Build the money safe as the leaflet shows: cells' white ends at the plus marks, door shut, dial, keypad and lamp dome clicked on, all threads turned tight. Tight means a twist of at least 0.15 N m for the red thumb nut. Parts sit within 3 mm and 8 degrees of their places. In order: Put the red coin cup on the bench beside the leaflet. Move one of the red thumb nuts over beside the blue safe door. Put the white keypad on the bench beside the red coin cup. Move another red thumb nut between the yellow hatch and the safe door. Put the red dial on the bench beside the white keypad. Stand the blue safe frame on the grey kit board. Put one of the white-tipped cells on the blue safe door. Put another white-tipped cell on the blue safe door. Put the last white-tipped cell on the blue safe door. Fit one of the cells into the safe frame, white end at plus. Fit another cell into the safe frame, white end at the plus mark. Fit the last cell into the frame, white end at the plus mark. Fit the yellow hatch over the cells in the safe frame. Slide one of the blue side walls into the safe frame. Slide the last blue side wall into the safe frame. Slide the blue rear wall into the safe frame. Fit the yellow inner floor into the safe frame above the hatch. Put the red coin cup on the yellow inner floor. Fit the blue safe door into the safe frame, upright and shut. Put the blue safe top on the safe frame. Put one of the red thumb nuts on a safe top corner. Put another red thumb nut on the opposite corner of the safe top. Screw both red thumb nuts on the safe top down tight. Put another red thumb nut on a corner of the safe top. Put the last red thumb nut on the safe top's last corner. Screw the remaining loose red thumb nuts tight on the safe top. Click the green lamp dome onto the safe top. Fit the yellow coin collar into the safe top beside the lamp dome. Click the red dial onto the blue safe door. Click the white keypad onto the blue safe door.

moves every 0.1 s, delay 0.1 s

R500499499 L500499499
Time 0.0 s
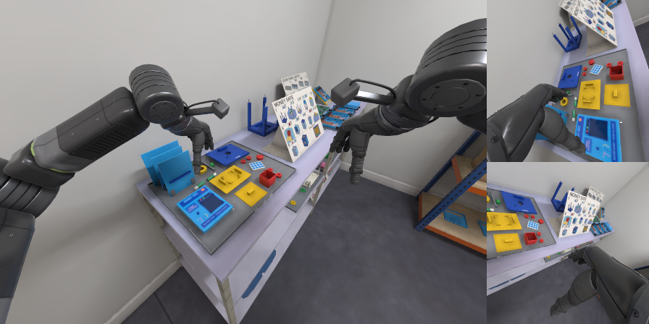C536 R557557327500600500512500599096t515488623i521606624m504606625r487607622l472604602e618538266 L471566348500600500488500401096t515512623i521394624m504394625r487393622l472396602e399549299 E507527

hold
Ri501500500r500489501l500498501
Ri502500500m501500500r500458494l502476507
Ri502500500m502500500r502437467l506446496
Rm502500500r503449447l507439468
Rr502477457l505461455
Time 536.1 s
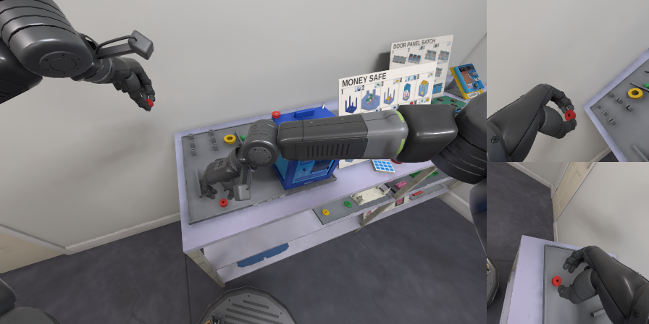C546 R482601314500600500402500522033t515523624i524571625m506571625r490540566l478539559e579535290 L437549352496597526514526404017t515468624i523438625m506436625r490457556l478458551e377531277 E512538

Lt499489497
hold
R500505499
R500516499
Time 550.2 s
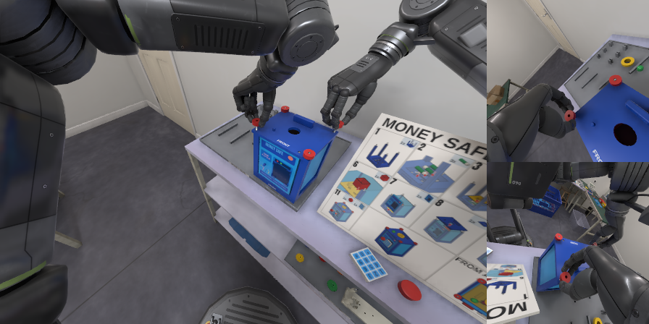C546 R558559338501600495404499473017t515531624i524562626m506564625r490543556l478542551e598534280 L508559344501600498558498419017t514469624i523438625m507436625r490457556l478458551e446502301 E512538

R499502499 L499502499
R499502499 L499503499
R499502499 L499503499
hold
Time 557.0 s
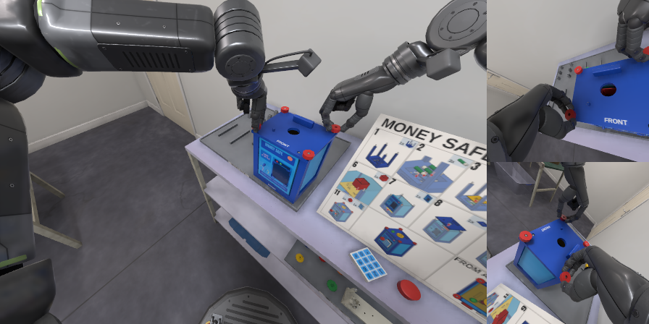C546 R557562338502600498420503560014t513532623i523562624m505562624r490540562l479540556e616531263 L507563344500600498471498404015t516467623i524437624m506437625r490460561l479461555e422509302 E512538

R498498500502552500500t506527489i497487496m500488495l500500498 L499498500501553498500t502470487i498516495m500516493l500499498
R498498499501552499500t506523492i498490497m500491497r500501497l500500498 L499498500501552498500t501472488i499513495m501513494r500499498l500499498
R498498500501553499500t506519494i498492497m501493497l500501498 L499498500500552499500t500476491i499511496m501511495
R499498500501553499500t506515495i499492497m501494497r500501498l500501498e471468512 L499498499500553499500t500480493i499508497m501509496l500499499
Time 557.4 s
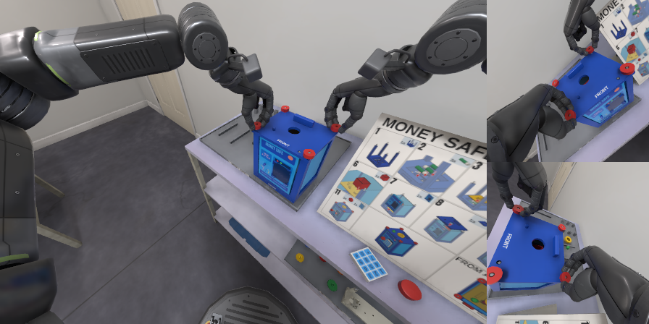C546 R557562338501600498478502598015t513532623i524562625m505562624r490540559l479541553e616520257 L507562344500600499415500447015t516468624i523438625m505438625r490460558l479460553e412522306 E512538

R499498500501555499500t505512497i498494498m501495498r500501499 L499498499500555499500t499483494i499507498m501508497r499499499l500499499
R499498499501559498500r500501499 L500498499500558499500t499485495i499506498m500507497
R498498500501562498500t504517494i498490497m500492497r500502499e448477529 L500499499501562499500t499486496r500499499l500499499
R499499499501564498500t505520493m499491496e441479529 L500498499501565499500t499485495r500498499
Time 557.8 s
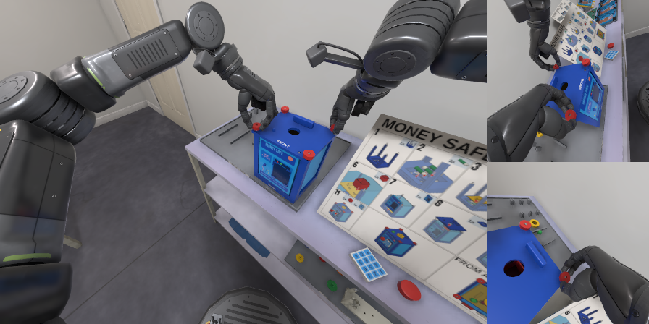C546 R557562338500600499549501587017t514531624i524563625m506563624r490541557l478542551e604510263 L507563344500600499401501516016t515468624i524438625m506437625r490459557l478459551e420534313 E512538

R499498499501557498500t503512497i499493498m500495498 L500498498501557499500t500491497i499504499m500505498r500499500
R499498499500535498500t501502500i499499500m500499500r500499500 L500498498500535500500t500498500i500501500m500501500r500501500l500501500
Rt500499500i500501500m501501500 Lt500501500i500499500m500499500
Rt501498500i500502500m500502500 Lt500501500i500498500m500498500
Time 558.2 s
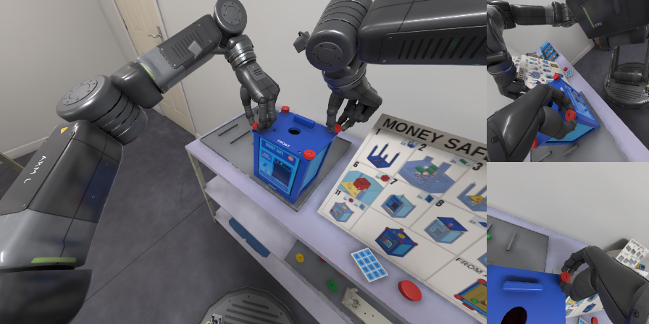C546 R557562338501600499594499534017t514531624i524563625m506563625r490543556l478542551e586504271 L507562344502600499436502577018t515470624i524437625m506437625r490458556l478458551e439537317 E512538

Rt501498500i500502500m500502500 Lt500501500i500498500m500498500
R499498499t500498500i499502500m500502500 Lt500501500i500497500m500497500
R500498499500501500500t500498500 L500499499t500501499i500499500m500498500
Ri500501500
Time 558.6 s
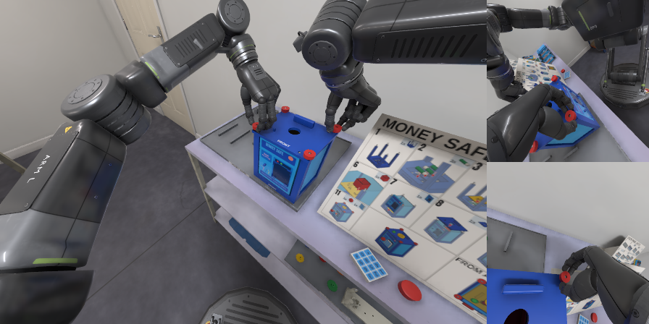C546 R557562338502600499595499532022t514529624i524566625m506566625r490542556l478542551e585504272 L507562344501600499438502578022t515472624i524435625m506434625r490459556l478459551e440536317 E512538

R500499499500491500500 L500499499500491500500
R500499499500468500500t500499500r500499502l500499501e524500485 L500499499500468500500t500501500r500500503l500500503e466498496
R500498499499447501500r500499504 L499498499500447501500i500499500r500501504
R500497498499437501500l500499501e552513471 L499497498500437500500t500501501r500501507l501501502
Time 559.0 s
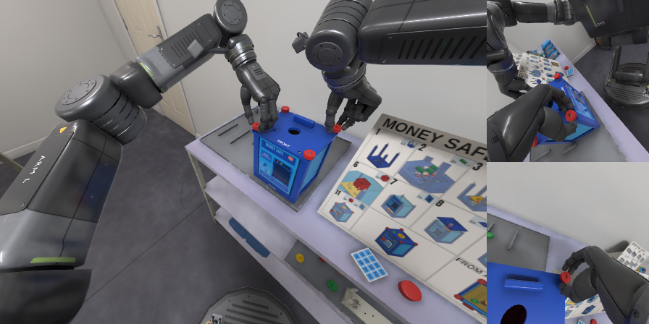C546 R557562338502600499588499547024t514527624i524567625m506567625r490541557l478541551e589504270 L507562344501600499426501567024t515473623i524435625m506433625r490459557l478459552e435536316 E512538

R500497498499437501500t501499500r500500504l501499505 L500497497500437499500l501502503
R501499498500440501500m500501500r500500504e530517485 L501499498499440499500r500499503l501502503e461476480
R501500499500444501500r500500504e537530482 L501499499499444499500r500500502e474467480
R500499499500446501500l500500502 L500499499500447500500i500499500r500500502l500500502
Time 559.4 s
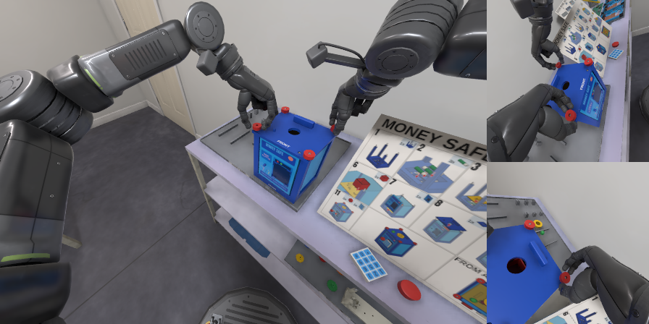C546 R557562338502600497526502597026t515526624i524567625m506567625r490541562l479540556e607510260 L507563344500600499400500491025t515474624i524434625m506433625r490460564l479461556e416531310 E512538

R501500499500447502500r500500502l500500502 L500499499500447500500
R501498500500448502500 L500498499500448500500l500500502e511461485
R501499500500448501500r500500501 L500498499500448500500
R500499500499447501500l500500501 L500498499500447500500l501500502
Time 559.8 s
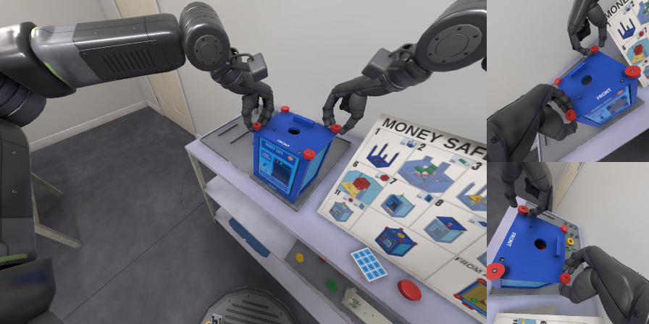C546 R557561338502600498456503590026t515526624i524567625m506567625r490541565l479540558e617523257 L507562344501600499431500428026t515474624i524433625m506433625r490460566l478461558e414516303 E512538

R500499499499444501500 L500499499499444500500e542468493
R499499500499440501500r500500501l500499501 L499499500499440501500
R499500499499437501500 L499499500499437501500e562475494
R499501499499436501500 L500500499500436501500
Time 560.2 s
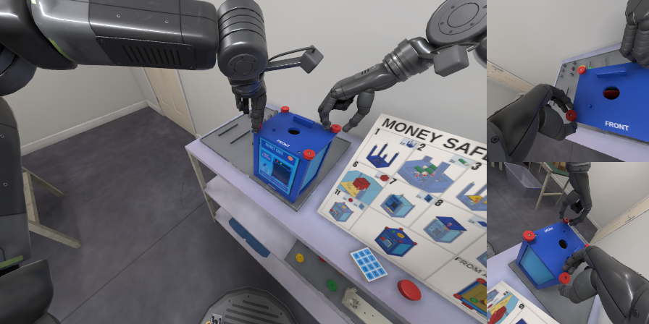C546 R557561338502600499407503536026t515526624i524567625m506567625r490541566l478539559e613532267 L507562344502600498497498400026t515474624i524433625m506433625r490460566l479461560e428503300 E512538

R499500499499452501500 L500500498500452501500
R498499499500475500500 L499499497500475501500
R498498498500493499500
hold
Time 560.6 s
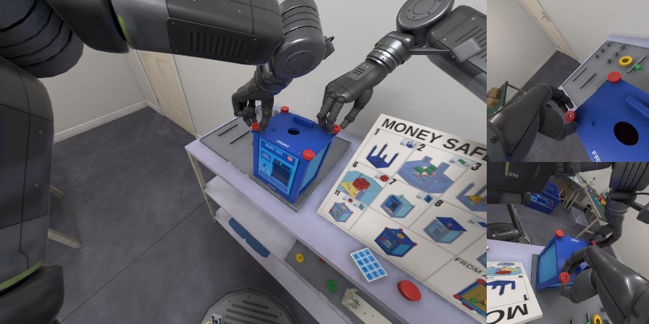C546 R557562338501600499404500474026t515526624i524567625m506567625r490541566l478539560e600535279 L507563344502600500557499418026t515474624i524433625m506433625r490460566l479461560e446500299 E512538

R499499498 L500499498
hold
L500500499499500500500
R500500500 L500500499
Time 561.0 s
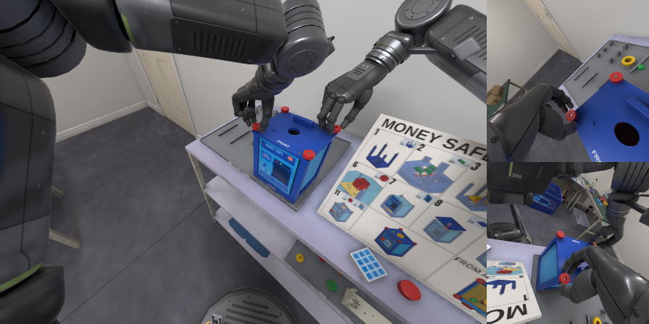C546 R557562338501600499404501473026t515526624i524567625m506567625r490541566l478539560e600535279 L507562344501600500558499419026t515474624i524433625m506433625r490460566l479461560e447500299 E512538

L500500499
hold
hold
Ri500499500 L499499500t500498500m500501500
R499499500500501500500t500504500i500495500m500496500 L498499500500501500500t500495500i500504500m500505500
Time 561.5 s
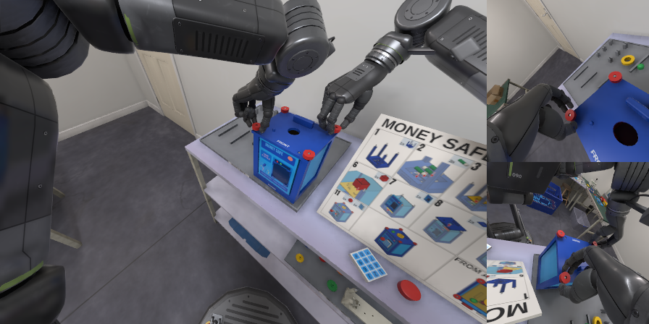C546 R557562338501600499404501473026t515526624i524567625m506567625r490541566l478539560e600535279 L507563344501600499558498419026t515474624i524433625m506433625r490460566l479461560e447500299 E512538

R499499500500502500500 L498499500500502500500t500495500
R499499499501506500500m500496501 L498499499500506500500t500499500
R500499499501524499500t500499500m500501500e521497483 L499499500501524500500t500493498m500503499e478501500
R500499499501546499500t502514496i499492497m500494497r500500498l501501499 L499499500501545499500t502478493i499508498m500509496r500499498l500499498
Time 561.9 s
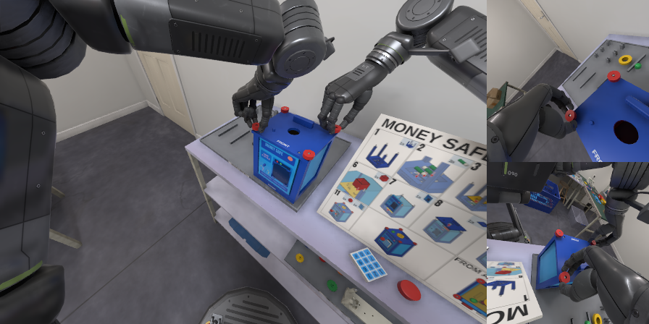C546 R557562338502600499402501479020t515529624i524563626m506563626r490541566l478539560e601535279 L507563344501600499553498415020t515472625i524436625m506437625r490460566l479461560e446500299 E512538

R499498499501559499500t503528489i497485494m499488494r500500497l501500497e539491460 L498499499501559499500t503466486i498514495m500514493r500500497l500500497e443513503
R499498499502562500500t505536484i497480492m499483492l501500497 L498499499501562499500m500514493
R498497499502560500500r499500497l501500497e522478464 L499499499501560499500t502470487r500500497l501500497
R498497499502555501500r499500497l501500497e511473472 L499498500501556499500t501474490i497512496m499513495r500500497
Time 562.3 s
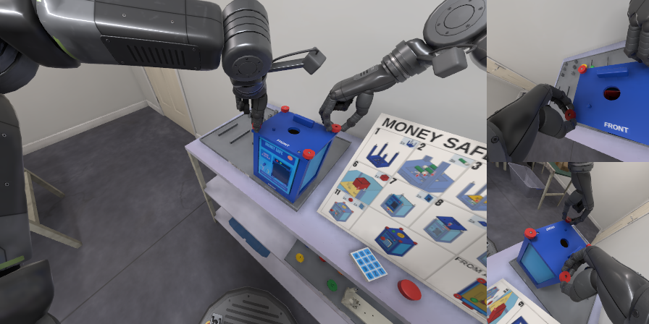C546 R558562338503600498420503560015t513532623i525561625m506561624r490540563l479539557e616530262 L507563344500600499471499404015t516468624i524437625m507438625r491460562l479461556e423507301 E512538

R498497499502553501500t506531487i496483494m499487495 L499498500501553499500t500480493i498509497m499510496l501499498
R499498499502551500500t506527489i496486495m499490495r500500497l500500498e493468488 L499498500501551498500t499486496i499505499m499507498r500500497l500500498
R499498500501551500500t507521493i496489497m500492497l500500498 L499499500501551498500t499489497i499504499m500505498l500500498
R498498500501552499500t506514496i497492498m500496498r500501497l500500498 L499499500501552499500t499490497m500504498r499499497l500500498
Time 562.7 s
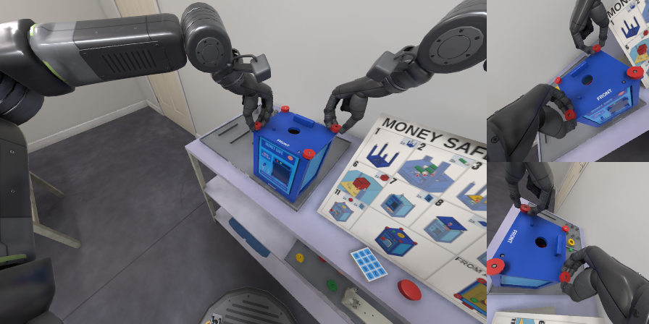C546 R558562338502600499469502595015t513531624i525561625m505561624r490540560l479539554e616521257 L507563344501600499421500438016t516469624i524437625m505438625r491460559l479460554e414517304 E512538

R499498500501552499500t505510497i498494498m500498499r500501497l500501498 L500499500501552499500l500499498
R499498500501554499500t504507498i499495498m500499500e463470517 L500499499501554500500t499489497m501505498
R499499500501558499500r500501498l500501499 L500499499501558499500t499486496i499506498m500506498r500499499l500499499
R499498500501562499500t503511497i499494498m500498499r500502499l500501500e447476528 L500499499501561500500t499483495i499507498m500507498l500499499
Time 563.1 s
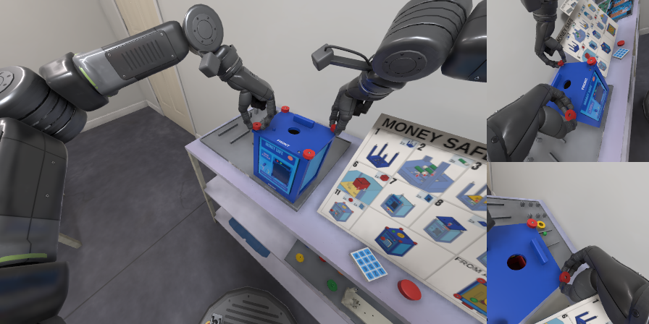C546 R558562338501600499539501592018t514529624i524562625m506562625r490541557l479540552e607510260 L507563344501600500400501505017t516469624i524437625m506438625r490459557l479460552e416531310 E512538

R499498500501564499500t504518494i499491497m500494497l500501500 L500499499500564500500m500508497r500499499
R499498500501558498500t503514496i499493498m500496498e445487526 L500499498500558500500t499490497i499505499m500505498e562502511
R499499499500536498500t501503500i500498500m500499500r500499500 L501499498500537500500t500498499i500501499m500501499
R499497499500516499500t501498500i500501500m500501500l500499500 L500498498t500502500i499500500m500499500r500501501l500501501
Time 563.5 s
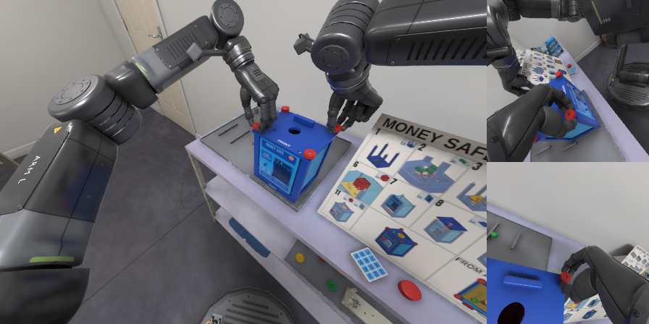C546 R558562338501600500593499538017t513530623i524562625m506562624r490543556l478541551e588503269 L507563344502600499432503574017t516469624i524436625m506438625r490458556l478459551e436536316 E512538

Rt501497500i500501500m500501500 Lt499502500i500499500
Rt501497500i499502500m500502500 L499498498500501501500t499503500i500499500m500498500
Ri499502500m500502500 Lt500503500i500498500m500497500
R499499498t500499500m500502500 Li500498500
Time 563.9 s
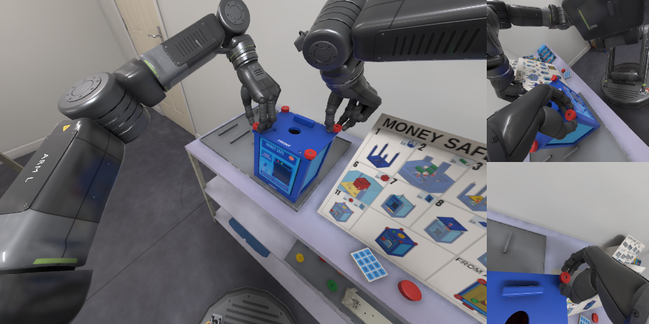C546 R558562338502600500595499531023t514527624i524564626m506565625r490542556l478540551e584502271 L507563344502600499438502578022t516472624i524434625m506435626r490459557l478460552e440535317 E512538

Li500499500
R500499498499492500500 L500499499500493501500i500501500
R500499499499470500500 L500499499500471501500
R500498499499449501500e542504477 L500499499500449501500t499501500r500500502l501500502e446497492
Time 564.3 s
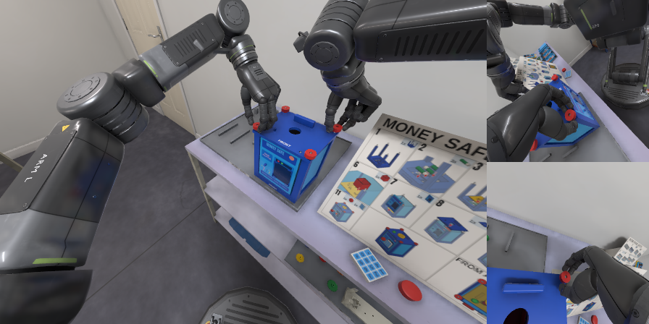C546 R558562338502600499592499539025t514526624i523565626m506566625r490542556l478540551e584502270 L507563344501600499433501574025t516473624i524433625m506433626r490459557l478460552e440535316 E512538

R500498498499438501500i500501500r500500501 L499498498500437500500l500500503
R499497497500437501500t501500500m500501500r500499502l501500502e552520472 L499497497500436500500e447483481
R500499498500440501500i500502500 L500498498499439499500r500500502l500500502
R501499500500444501500r500500502 L501499499500444499500i500500499e475467479
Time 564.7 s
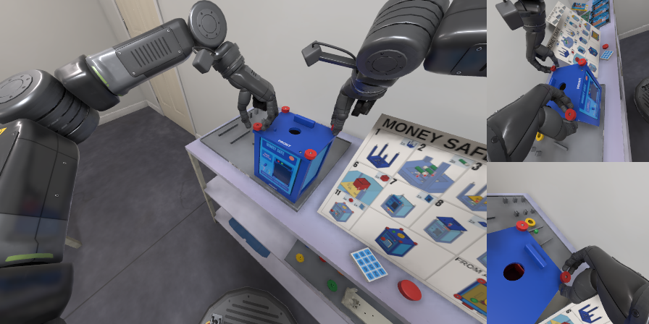C546 R557562338502600498537501593025t514526624i523566626m506567625r490541558l478540552e602506261 L507562344500600499400500502026t516474624i524433625m506433626r490459559l478460555e420532312 E512538

R501499500500447501500r500500502l500500502 L501499500500448499500r500500502
R500499499500448501500 L500498499500449500500i500499500r500500502l501501502e499459481
R500499499500449501500r500500502e517540507 L499499498499449500500r500500504l501501503
R500499500499448501500r500500502l500500502 L500499498499448500500m501499500r500500504
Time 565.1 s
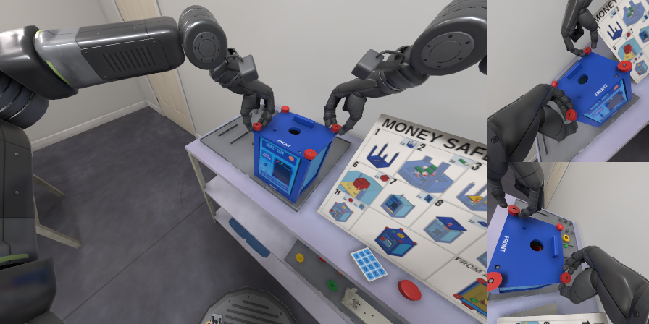C546 R557562338502600499466502594026t515526624i523567626m506567625r490541560l478540555e615518256 L507563344501600499423500437026t516474624i524433625m506433626r490460562l479460557e413519305 E512538

R501500500499447501500t500500501 L500499499500446500500r500500502l500500502
R501500499499444501500r500500502 L500499500500443501500r500500502e544465491
R500499499499440501500r500500502l500500502 L499499499500440501500
R499499499499437501500 L499499499499436501500t499500500e562475493
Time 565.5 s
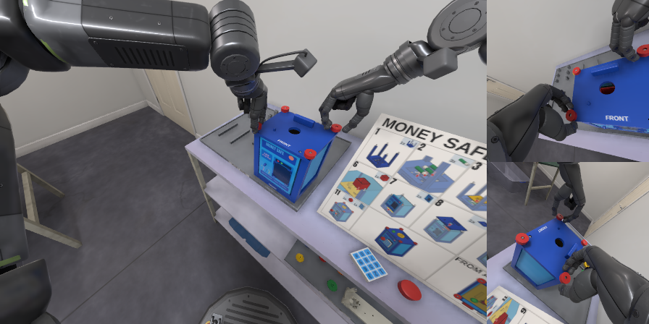C546 R558562338502600498413503548026t515526625i523567626m506567625r490541562l478540556e616531263 L507563344501600499484499401026t516474624i524433625m507432626r490460566l479461559e423505300 E512538

R498500499499435501500r500500502 L499500499499435501500
R498501499500450500500r500500502l501500501 L500499499500450501500
R498500499500473500500 L500499498500473501500
Rr500499502
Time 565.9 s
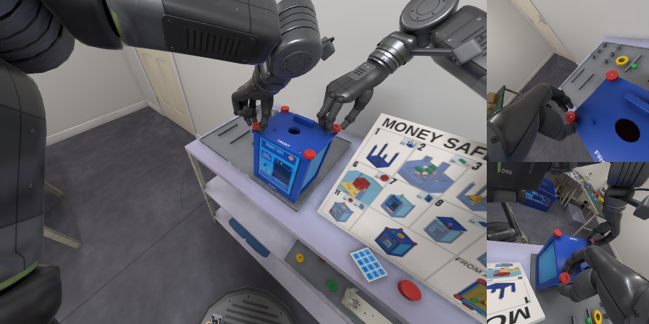C546 R557562338501600499403501476026t515526625i523567626m506567625r490541565l479540558e602535277 L507563344501600500556499417027t515474624i524433625m507432626r490460566l479461559e445498298 E512538

Rl500499501
hold
hold
hold
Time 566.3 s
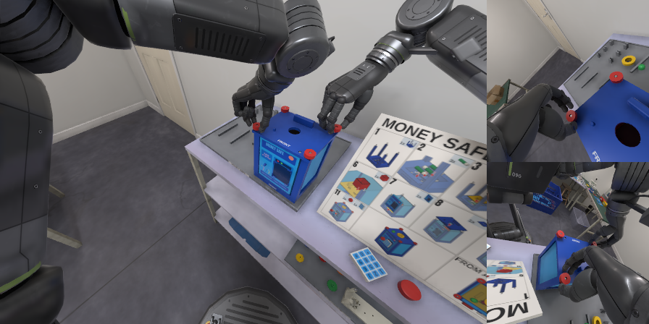C546 R558562338501600499404501473026t515526625i523567626m506567625r491540566l479539559e601535279 L507563344501600500558499419027t515474624i524433625m507432626r490460566l479461559e448498298 E512538

hold
R498498499
hold
hold
Rt500502499i500498499 Lt500499500m500501500
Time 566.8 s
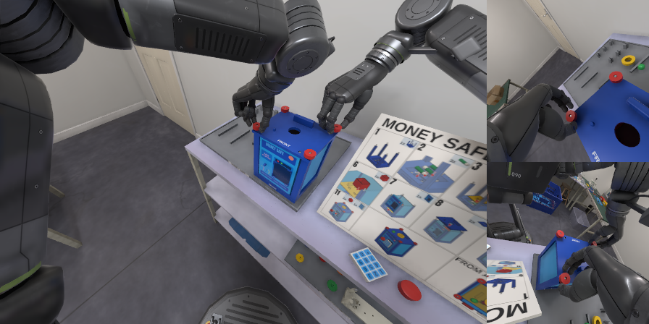C546 R557562338501600499404501473027t515526625i523567626m506567625r491540566l479539559e600535279 L507563344501600499558499419027t515474624i524433625m507432626r490460566l479461559e448499298 E512538

Rt500502500i500494500m500496501 L499499499500501499500t500495500i500504500m500506500
R499498500m500496500
R499498500500501500500t500501500i500499500m500498500 Lt500495500i500504500
R499498500500505500500t501511497i500498498m500497498r500501499l500500499 L499498499500505500500t501493498i499502499m499503498r500500499
R499499499500525499500t502520494i499494497m500494497r500500497l501500497e520497483 L499499499500525500500t502481494i499507498m499508496r500500497l500500498e478499499
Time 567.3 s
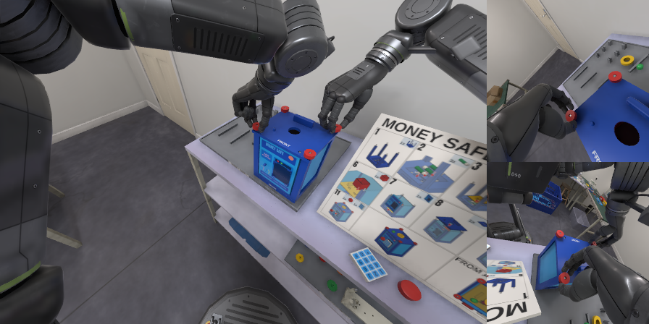C546 R557562339501600499404501474022t515527625i523563626m506564625r491540566l479539559e600535279 L507563344501600499558498418020t515471625i524436625m507437626r490460566l479461559e447499298 E512538

R499499499501546499500t501516495i499495498m500495497 L499499499501546499500t503473490i498511496m499512494l501500497
R499498498502559499500t501518494i499493498m500494497r500500497l501501497 L498498499501559499500r500500497
R498498499502562500500t503523492i498489497m500491496r500500497l501500497e533487460 L499498499501562499500i498511496r500500497l501499498e441523507
R498497499502559500500t505527489i498487495m500488495l500500498 L499498500501559499500t502476490m500512494r500500497l500500498
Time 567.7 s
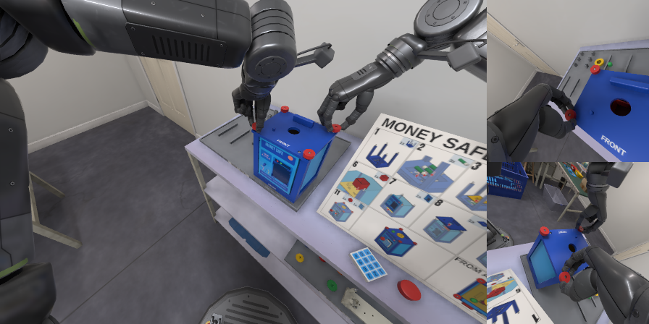C546 R558562339503600499403503524017t514531624i523563624m506563624r491540563l479539556e611534270 L507563344501600499511499401015t516468624i523437625m506438625r490460563l479461557e433501299 E512538

R498497499502555501500t506531486i498486494m500487494r499500497l500500498e511472472 L499498499501555499500t501478491i499510496m500511495r500500497l500500498
R498498500501553501500t506533485i498485494m499486494r499500497l500500498 L499498499501553499500t501481493i499508497m500510496r500500497l500500498
R498497499501553500500t507534484l500501498 L500498499501553498500t500488496i499505499m500507498l500499498e476546516
R498497499501552499500t507532486i497486495m499487494r500501497l500501498e485468497 L499498499501552498500t500485495i499506498m500508497r500499497l500499498e486551519
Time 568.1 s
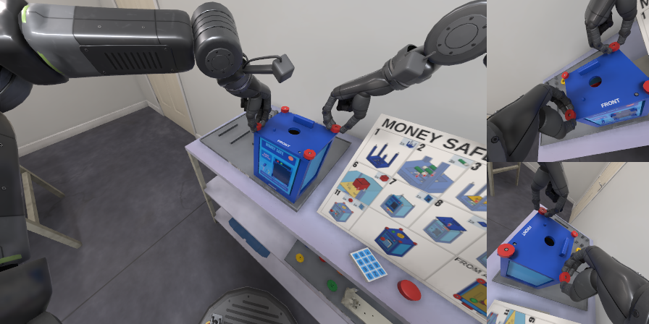C546 R558563339502600498447502585015t513532623i524561624m506562624r490540560l479539553e617525258 L507563344500600499439499421015t515468624i524438624m506438625r491460560l479460554e416513302 E512538

R498498500501552499500t507528488i497488495m500488494 L499498500501552499500t500484494l500499498
R498498500501553499500t507525490i497489496m501489495l500501499 L499498499501552499500t501481493i499507497m500508496
R499498500501555499500t507522492i498490497m501491496r500501499e463470518 L500498499501555499500t501480493i498508498m500509496r499499499l500499499
R499498500501559499500t507521492i498490497l500501499 L500498499501559499500t501476491i498510497m500512495
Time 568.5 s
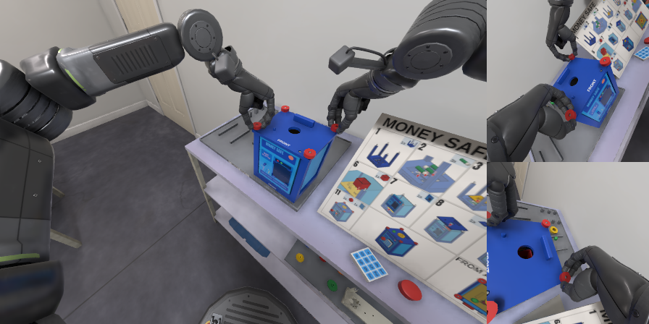C546 R558562338501600498513502599015t513532623i523562624m505562624r490541557l478541551e610513258 L507563344501600499402501478016t515468624i524438624m506438625r491459557l478459552e414529309 E512538

R499498500501562498500t506520493i498491497m500492497r500502499e447476528 L500498499501562500500t501473489i498512496m500513494r499498499
R499498500501565498500t505519494e440481530 L501499498500565500500i498514495m500514493
R499498500501557498500t503512496i499494498m500495498r500501500 L501498497500557500500t500484495i499508498m500509497r500499500
R499497500500535499500t500502500i500499500m500499500r500499500e466495516 L501498497500535500500t500497500i500501500m500502500r500501500
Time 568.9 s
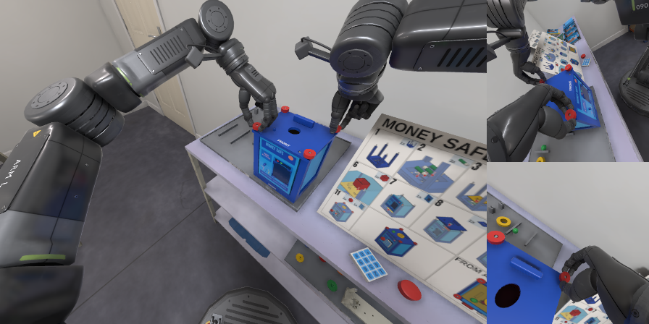C546 R558562338501600499581500559016t515531624i523562625m506562624r490542556l478542551e592504267 L507563345502600500417502555015t515468624i524438625m506438625r490457556l478458551e431537316 E512538

Rt500500499i500501500m500501500 Lt500501500i500499500m500499500
Rt501499500i500502500m500501500r500499500 Lt500501500i499498500m500498500r500501500
Rt501499500i500502500m500502500 Lt499501499i499498499m500498499
Rt500498500i500502500m500501499 Lt499501500i500498500m500498500
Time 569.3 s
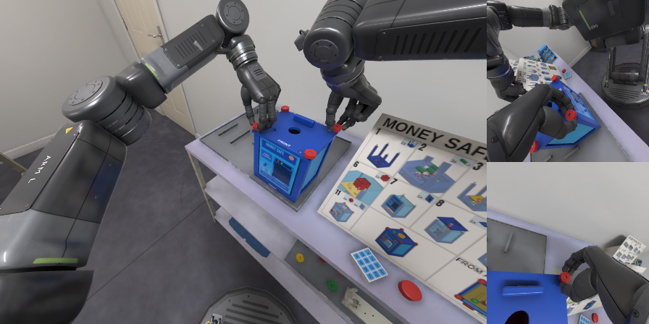C546 R558562338501600499595499532020t514530624i523564625m506565625r490541556l478542551e584502271 L507563344502600499437502578019t516471624i524436625m506436625r490458556l478458551e440537317 E512538

Rm500501499 Lt499501499
Rt500499500 Li500500501m500499500
R500499498500491500500i500499500 L499499499500491501500i500501500
R500499499500468500500 L499499499500469501500e467497496
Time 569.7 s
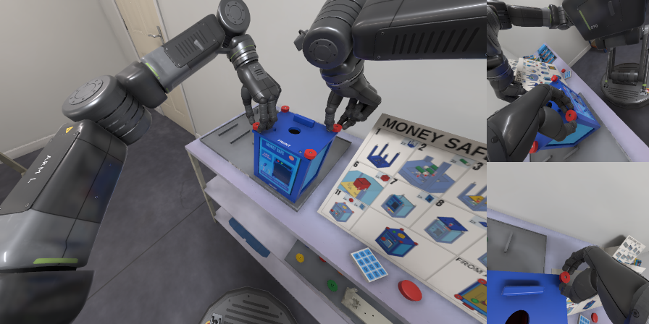C546 R557562339501600499595499533024t514528624i523566625m506567624r490541556l478542551e584502271 L507563344502600499437502577023t515472623i524434625m506434625r490458556l478458551e440537317 E512538

R500498499499448500500 L499498499500448501500m500499500r500500502l500501501
R500498498499437500500t501499500i500501500m500500501r500499502l500499501e553514472 L499497498500437500500t500500501e440490485
R500498497499436501500r500498503l501497503 L500498498499436499500l500500501
R501499498500440501500r500499506l501498505e533518484 L501499498499440499500l501500501e461476480
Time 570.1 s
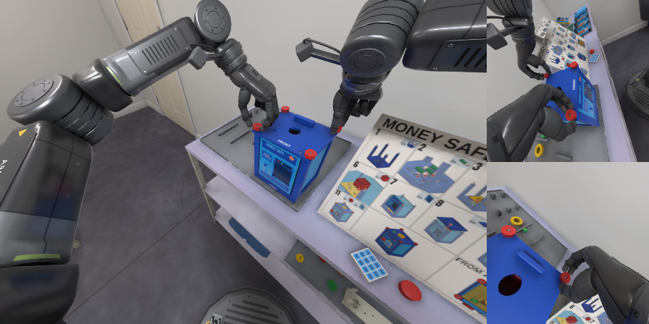C546 R557562339502600498553501585024t515527624i523566625m506567624r490541557l478541551e598504264 L507563344500600500402500521023t515472624i524435625m506434625r490459558l478459552e424535314 E512538

R501499499500445501500e538529483 L501499499499445499500e476467479
R500498499500447501500l500500503 L500498499500448500500i500499500r500501501
R501500499500449502500i500501500r500500502l500500503 L499499499500449500500r500501502l500501501
R501498500500449502500r500500502l500500502e518542507 L500498499500449500500t500501500l500501503e510463486
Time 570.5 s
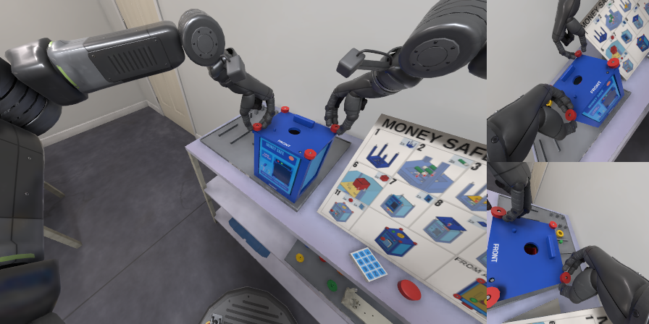C546 R557562339503600498482502598025t515527624i523566625m506567625r490540563l479539556e613515257 L507563344501600499414500450023t515472624i524434625m506433625r490459559l479459553e413524307 E512538

R501499500499447501500l500500502 L500498499500447500500i500499500m500499500r500500502l500501504
R501499499499446501500m500501500r500500502 L500498499499446500500r500500502l501501504
R500500499499443501500l500500501 L500499499499442500500r500500502l501501504e544466492
R499500499500440501500t500499501l500500501 L500499499499440501500r500500502l500500502
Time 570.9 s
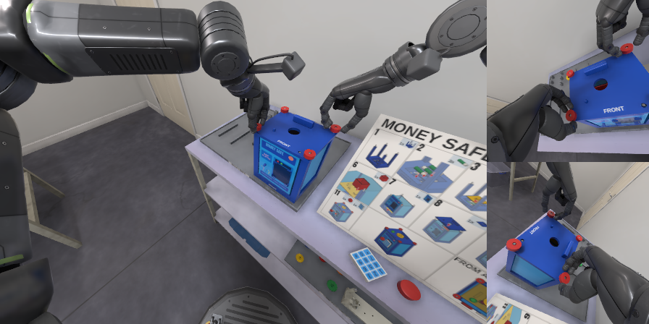C546 R558562339502600498422503563025t515527624i524567625m506567625r490540565l478539558e617529261 L507563344502600498467499405025t515473624i524433625m506433625r490459562l479461557e419510302 E512538

R499500500500437501500 L500499499500437501500r500500502l500500502e563475494
R499500500499436501500 L500499499499436501500r500500502
R498499499499452500500 L499500498499452501500r500500502
R497499498499475500500 L499500498499475501500r500500502
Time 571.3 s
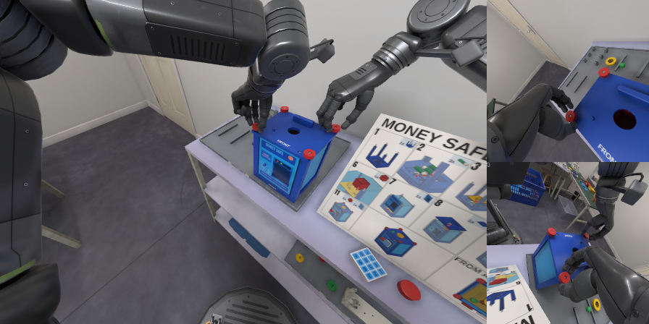C546 R557562339501600499401501485027t515526625i524567625m506568625r490540565l478539559e605535275 L507563344502600499547498412026t515473624i524433625m506432625r490460564l478461560e440500300 E512538

R499498498500493499500
R499499498
hold
L500499499500500500500
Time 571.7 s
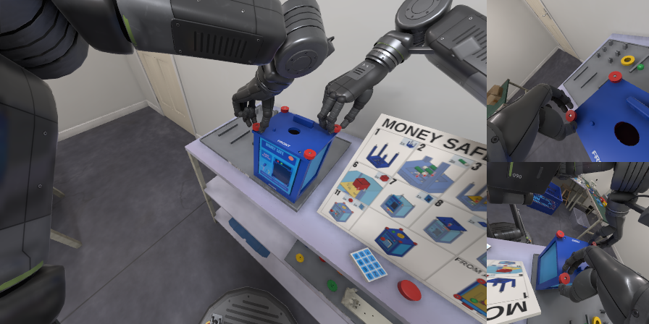C546 R557562339501600499404501473027t515526625i524567625m506568625r490540565l478539559e600536280 L507563344502600499558499419026t515473624i524433625m506432625r490460566l479461560e447500300 E512538

Rt500502500 Lt500499500m501501500
Rt500506500i500497501m500496501 L499499499t500495500i500504500m501505500
R499498498500501499500 L498499498500501500500m500505500
R499498498t500501500i500496500m500495500 Lm500504500
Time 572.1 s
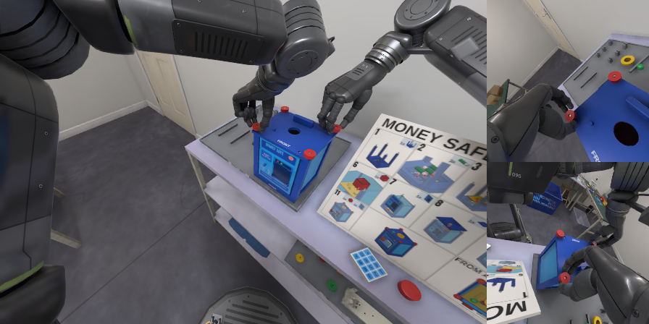C546 R557562339501600499404501473023t515528625i524566626m506566626r490540565l478539559e600536280 L507563344501600499558499419021t515471624i524435625m507435625r490460566l479461560e447500299 E512538

R499498499500502500500t501506498i500498499m500498499 L498499498500502500500t501491497i499503499m499504498l500500499
R499499499501518500500t502513496i499496498m500496497r500501498l501501498e516498488 L499499499500518500500t502476491i498509497m499511495r500500497l501500497e485499499
R499499499501541499500r500500497 L499499499500540499500t504466485i498515494m499516492
R499498498502557499500t502517495i499493498m500495498l501501497e541492461 L498498499501556499500r500500497
